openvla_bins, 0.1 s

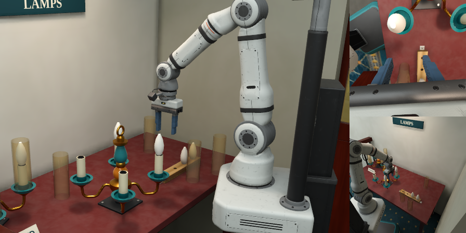R -33 48 1627, -4 95 30, -85 -19 49, 57. Camera 809, 4 -95 -30

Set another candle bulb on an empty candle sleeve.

134 128 145 128 122 127 133
